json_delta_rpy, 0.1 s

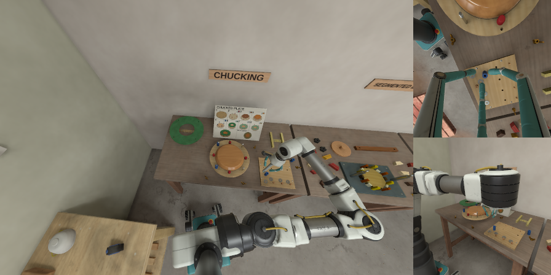R 320 -463 118, 0 1 -100, 44 -90 -1, 36, tips 0 -24 200, 21 12 199, -21 12 199. Base. Head -10 58. Camera 87 -24 1005, 52 -9 -85, -17 -98 -1

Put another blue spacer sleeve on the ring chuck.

{"arm": {"position": {"x": -1.1, "y": -3.5, "z": -7.4}, "grip": 0.20}}
